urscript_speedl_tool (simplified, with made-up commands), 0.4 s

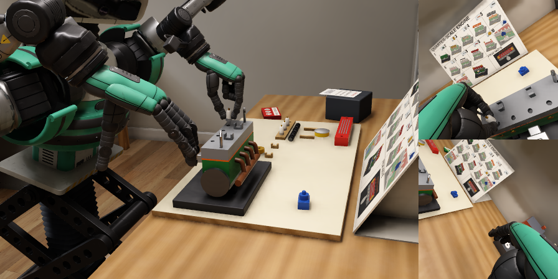R -99 229 583, 1 100 0, 99 -1 16, 96, tips 15 -12 123, 21 106 124, 4 106 125, -13 107 122, -28 104 102. L 26 289 976, 3 100 0, -98 3 19, 0, tips 15 -37 124, 16 -58 125, 7 -45 63, -10 -42 56, -22 -42 51. Base. Camera 1256, -2 34 94, 100 6 0

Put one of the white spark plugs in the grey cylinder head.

right: speedl(in_tool([0.000, 0.000, 0.000, 0.00, 0.00, 0.00]), a=5)
right: rq_move(0)
right: set_thumb([0.000, 0.000, 0.000])
right: set_index([0.000, 0.000, 0.000])
right: set_middle([0.000, 0.000, 0.000])
right: set_ring([0.000, 0.000, 0.000])
right: set_little([0.000, 0.000, 0.000])
left: speedl(in_tool([0.001, 0.007, 0.003, 0.13, 0.02, 0.00]), a=5)
left: rq_move(255)
left: set_thumb([0.000, 0.000, 0.000])
left: set_index([0.000, 0.000, 0.000])
left: set_middle([0.000, 0.000, 0.000])
left: set_ring([0.000, 0.000, 0.000])
left: set_little([0.000, 0.000, 0.000])
set_base([0.000, 0.000, 0.000])
